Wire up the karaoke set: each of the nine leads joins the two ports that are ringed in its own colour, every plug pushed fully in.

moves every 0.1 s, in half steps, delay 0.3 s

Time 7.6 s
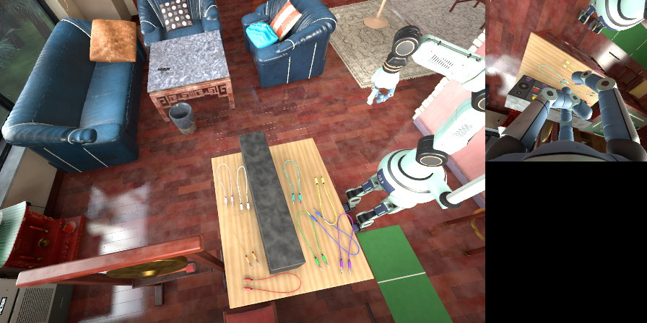C559 R625678428500600500520500402025t500528600i514508647m486508647e699647396

hold
Rt500500501
Rt500500501
Rt500500501
hold
R498504498
R492518485498496496500
R483534468499492490500
R473554449505488489500
R467570434511488487500
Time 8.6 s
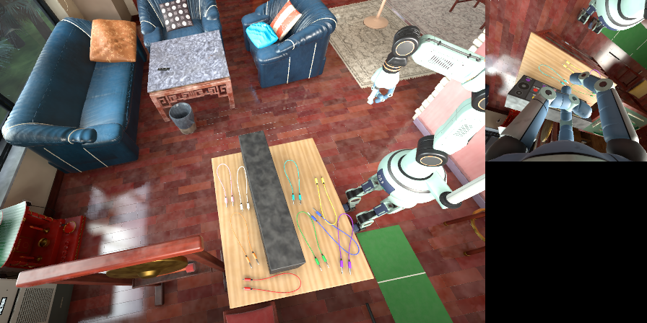C559 R625679427500600500520500402023t500528602i513508646m487508646e698647396

R464576428515488490500
R464578428515488492500
R464580426517488494500
R464580426519486496500
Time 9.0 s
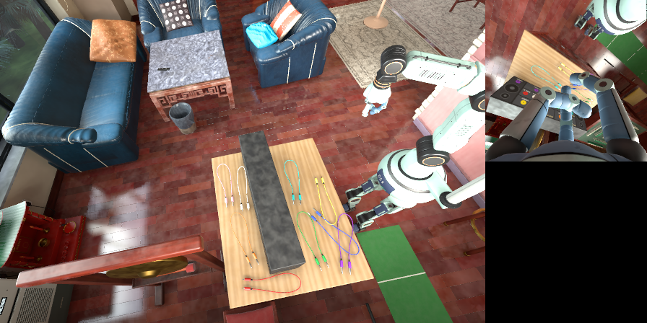C559 R619692416509599506528503404023t500528602i513508646m487508646e695647396

R466580426518486498500
R466582424518486500500
R466584424518486502500
R466584424520486504500
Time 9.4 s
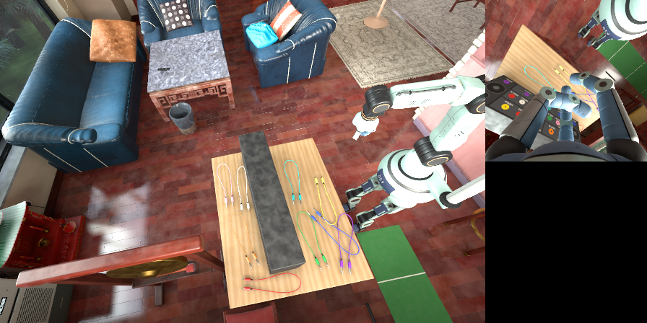C559 R611709400513597521538515409023t500528602i513508646m487508646e687649394

R466584424517486508500
R466586422517486510500
R468590424515486512500
R466592424513486513500
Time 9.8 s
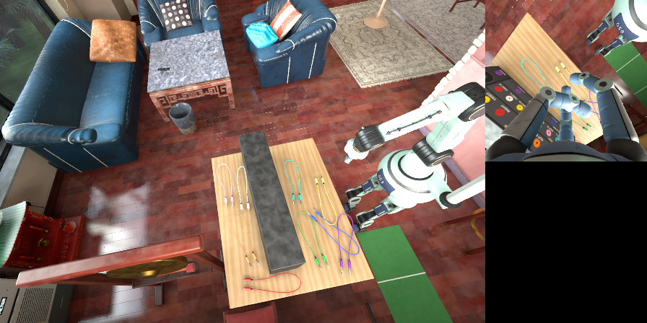C559 R603727384508592537547529417023t500528602i513508646m487508646e676653387

R466590424512486515500
R468592422510486517500
R468592424506486517500
R468594426504486519500
